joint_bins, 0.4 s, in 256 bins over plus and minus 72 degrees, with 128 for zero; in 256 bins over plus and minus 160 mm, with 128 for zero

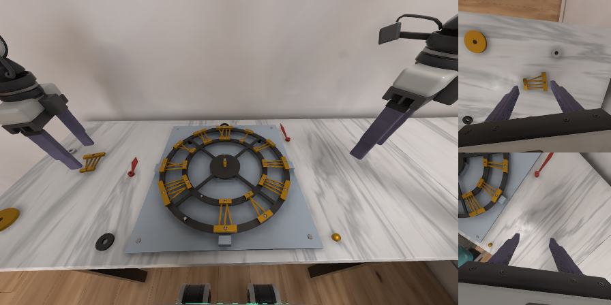R joints 114 63 -89 106 -73 109 15, 405 -320 117, 0 0 -100, 52 -86 0, 77. L joints 111 68 -99 94 -81 100 -49, 449 414 48, -1 0 -100, 96 26 -1, 82. Torso joints 204. Base. Head 0 46. Camera 151 0 355, 70 0 -72, 0 -100 0

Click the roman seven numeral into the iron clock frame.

128 128 128 128 128 128 128 154 127 129 128 128 127 126 126 164 128 128 128 128 128 128
